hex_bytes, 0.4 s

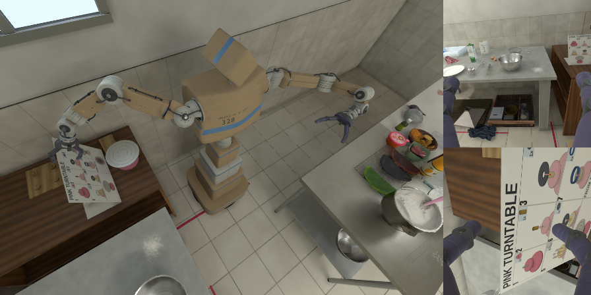R -705 930 467, -41 86 -28, 71 50 49, 79, tips 0 -48 146, 0 48 147. L 578 736 569, -79 7 -61, -61 5 79, 126, tips 0 75 146, 0 -74 147. Base. Camera 1235, 6 85 52, 100 -7 0

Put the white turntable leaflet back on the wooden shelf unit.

7EE96D64E8008008005DC8008008008008008007FB7FD7ED800800800000800800800800800800800800800
